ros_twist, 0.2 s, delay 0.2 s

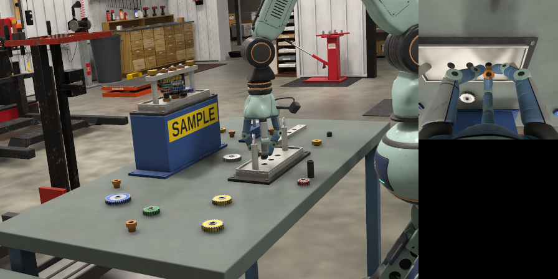R 360 81 53, 0 0 -100, 80 59 0, 16, tips 0 -15 146, 15 8 146, -14 8 146. Base. Camera 314 1521 438, 12 -96 -23, -99 -11 -8

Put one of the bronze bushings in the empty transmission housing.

twist: {linear: {x: 0.003, y: -0.001, z: -0.030}, angular: {x: 0.00, y: 0.00, z: 0.00}}
gripper: {position: 0.001}
thumb: {thumb_x: 0.000, thumb_y: 0.000, thumb_z: 0.000}
index: {index_x: 0.000, index_y: 0.000, index_z: 0.000}
middle: {middle_x: 0.000, middle_y: 0.000, middle_z: 0.000}
cmd_vel: {linear: {x: 0.000, y: 0.000}, angular: {z: 0.00}}
